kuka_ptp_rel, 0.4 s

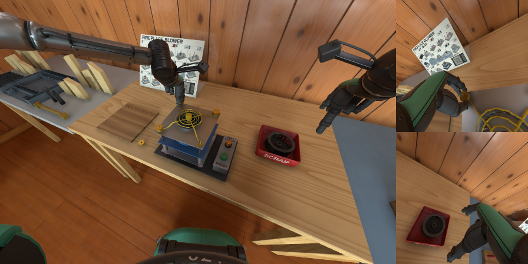R joints 117 82 -95 132 -116 94 -99, 438 -322 228, 0 0 -100, 82 -57 0, 96, tips 15 -12 123, 23 106 124, 6 106 126, -10 40 66, -22 39 60. L joints 128 35 -124 104 71 -57 80, 574 111 163, 0 0 -100, -100 -7 0, 17, tips 15 -30 124, 24 -63 126, 6 -62 125, -9 -40 58, -21 -40 53. Torso joints 232. Base. Head 4 41. Camera 143 7 480, 65 5 -75, 7 -100 -1

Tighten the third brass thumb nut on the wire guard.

R: PTP_REL {A1 0.01, A2 0.10, A3 0.02, A4 0.14, A5 -0.01, A6 0.03, A7 0.03}
L: PTP_REL {A1 -5.10, A2 7.95, A3 4.62, A4 -4.50, A5 20.86, A6 14.76, A7 -55.31}
L: GRIP(2.4)
L: SET_index({index_x -0.1, index_y 0.9, index_z -1.0})
L: SET_ring({ring_x -0.7, ring_y -1.7, ring_z -2.0})
L: SET_little({little_x -0.7, little_y -1.7, little_z -1.7})
